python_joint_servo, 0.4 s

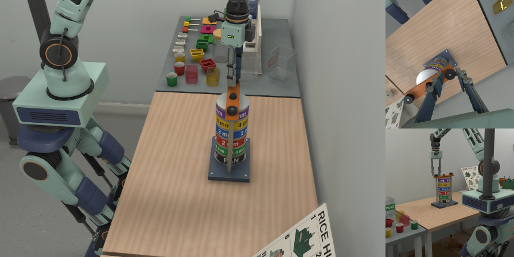R joints -18 28 -19 89 9 65 -166, 551 35 284, 0 0 -100, 30 95 0, 39. Torso joints 354. Base. Camera 568 -1011 934, -11 76 -64, 99 12 -2
arm.servo_j([-0.313, 0.484, -0.334, 1.557, 0.165, 1.126, -2.892])
arm.gripper.move(0.039)
torso.move(0.354)
base.move(0.000, 0.000, 0.000)

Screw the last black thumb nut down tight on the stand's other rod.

arm.servo_j([-0.315, 0.483, -0.334, 1.558, 0.165, 1.126, -2.890])
arm.gripper.move(0.001)
